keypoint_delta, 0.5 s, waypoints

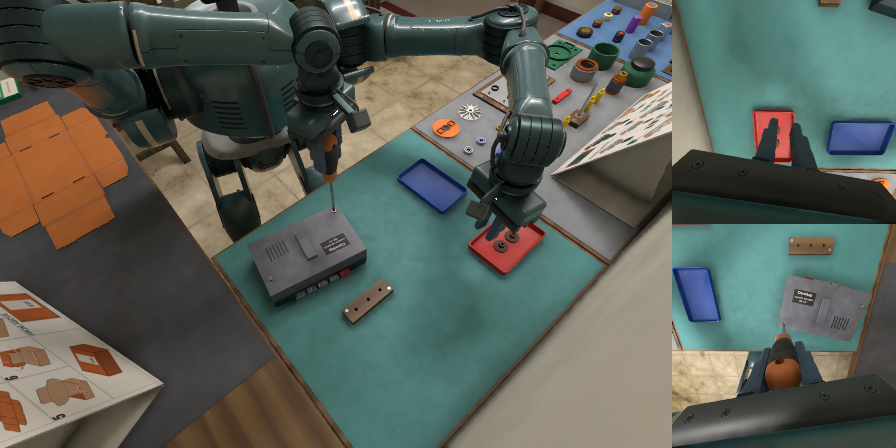R -39 465 453, 1 100 0, -61 1 -79, 31. L 238 565 365, 0 100 0, -47 0 88, 18. Base. Camera 676, -4 83 56, 100 5 0

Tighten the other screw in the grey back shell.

R502506502487500463509500537 L500501500 B500500500
